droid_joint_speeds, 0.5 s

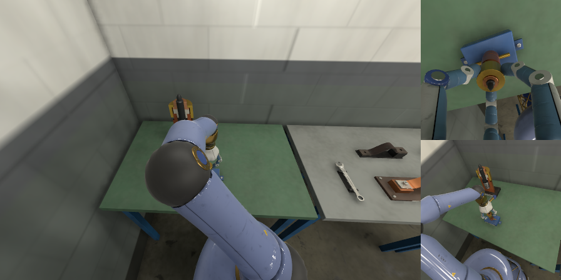R joints -76 39 -65 113 43 57 128, 432 182 106, 0 0 -100, -75 -66 0, 34, tips 0 -25 146, 22 12 147, -22 13 146. Torso joints 551. Base. Camera 20 154 725, 68 3 -73, 4 -100 0

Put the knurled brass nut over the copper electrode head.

[-0.01, 0.03, -0.04, 0.00, 0.04, 0.03, 0.19, 0.70, 0.000, -0.019, 0.004, 0.022, 0.010, 0.005, -0.019, 0.012, 0.004, 0.000, 0.000, 0.000, 0.000]
